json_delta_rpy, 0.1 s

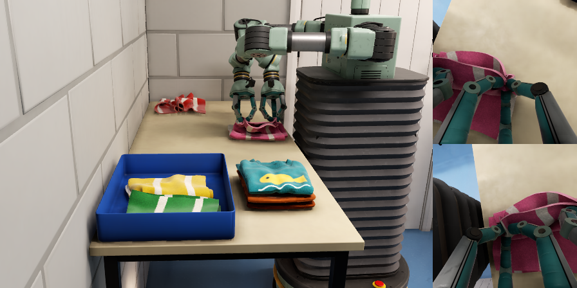R 307 -7 74, -2 50 -87, 71 -60 -37, 5, tips 0 -7 145, 11 8 141, -8 7 144. L 429 -4 75, 2 50 -86, 69 62 37, 6, tips 0 11 145, 12 -3 144, -10 -4 142. Base. Camera 660 1574 506, -8 -95 -31, -100 8 1

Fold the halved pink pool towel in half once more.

{"right": {"position": {"x": 0.3, "y": 4.7, "z": 0.1}, "rotation": {"roll": -1.1, "pitch": 0.0, "yaw": 0.0}, "grip": 0.19}, "left": {"position": {"x": 0.4, "y": 6.6, "z": 0.2}, "rotation": {"roll": -1.1, "pitch": 0.1, "yaw": 0.0}, "grip": 0.21}}
